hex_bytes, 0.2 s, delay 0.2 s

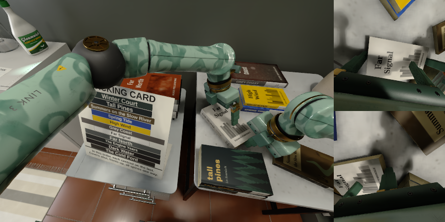R 271 420 196, -9 98 17, 45 19 -87, 0. L 205 401 311, 33 94 -13, 39 -26 -88, 110. Base. Head 9 52. Camera 1194, 0 78 62, 100 0 0

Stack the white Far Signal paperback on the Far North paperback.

7BC6E069C8007E275BFFF7D37C961F82183C752005800800800800800
